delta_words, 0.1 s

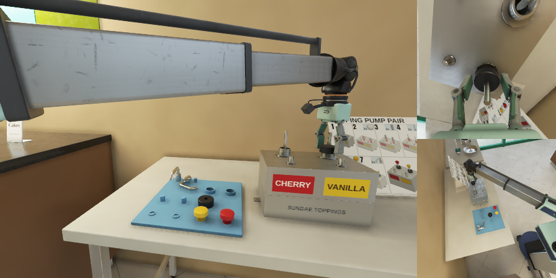R 376 137 588, 0 100 0, -27 0 96, 58. Base. Camera 1100, 0 19 98, 100 -1 0

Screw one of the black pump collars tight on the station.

R right 0 ccw 38 B500500500
